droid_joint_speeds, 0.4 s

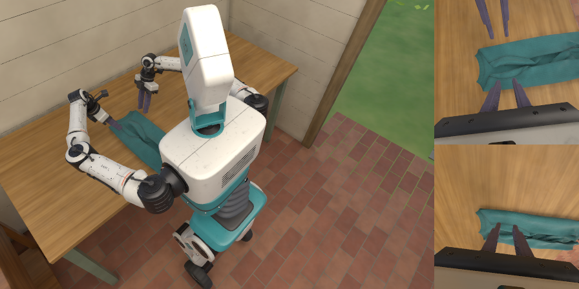R joints 85 20 -86 53 -76 77 -57, 612 -83 90, 1 38 -93, -100 3 0, 34. L joints 83 17 -80 49 -81 81 -62, 615 75 90, -1 -37 -93, -100 3 0, 33. Torso joints 335. Base. Camera -301 388 1053, 39 -46 -79, -74 -67 2

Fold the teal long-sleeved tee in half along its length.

[-0.01, -0.02, 0.00, -0.04, 0.00, 0.00, -0.02, 0.73, 0.00, -0.02, 0.00, -0.05, 0.00, 0.00, -0.03, 0.74, 0.000, 0.071, 0.000, -0.001]
